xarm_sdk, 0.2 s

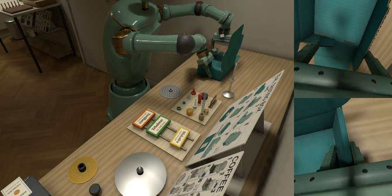R 588 -13 23, 51 -16 -84, -29 -96 1, 34. L 615 197 72, 6 -1 -100, -96 27 -6, 109. Base. Camera 625 -1056 666, -32 70 -63, 93 37 -6
right.set_servo_cartesian([588.1, -13.5, 22.8, 179.3, -32.6, -16.2])
right.set_gripper_position(265)
left.set_servo_cartesian([615.0, 196.9, 72.3, -176.7, 0.3, -105.8])
left.set_gripper_position(841)
base.move(0.0, 0.0, 0.0)

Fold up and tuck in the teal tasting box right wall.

right.set_servo_cartesian([588.5, -14.8, 14.2, 179.2, -32.5, -16.2])
right.set_gripper_position(264)
left.set_servo_cartesian([613.7, 198.1, 62.0, -179.1, 0.2, -105.8])
left.set_gripper_position(835)
